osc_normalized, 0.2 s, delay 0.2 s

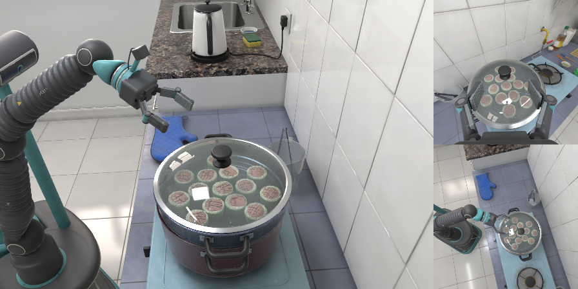R 580 302 442, 89 20 -40, 22 -98 0, 84. Camera 1073 -108 852, -54 58 -61, 75 67 -3

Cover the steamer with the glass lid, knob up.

done
